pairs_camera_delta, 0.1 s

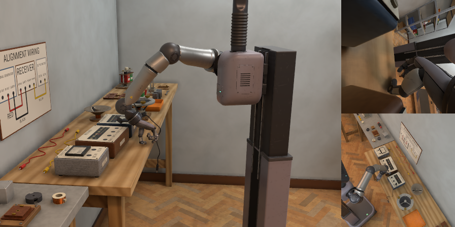R -90 133 1636, 15 99 -3, 89 -12 44, 13, tips 14 20 90, 14 57 92, 6 36 62, -9 34 55. Base. Camera 1418, 0 -96 -26

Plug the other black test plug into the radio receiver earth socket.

position x=-6 y=-31 z=+1 rotation rx=+0.0 ry=+0.1 rz=-0.2 grip=-1 thumb thumb_x=+1 thumb_y=+1 thumb_z=+1 index index_x=+0 index_y=+0 index_z=+0 middle middle_x=+0 middle_y=+0 middle_z=+0 ring ring_x=+0 ring_y=+0 ring_z=+0 | base forward=+0 left=+0 turn_left=+0.0
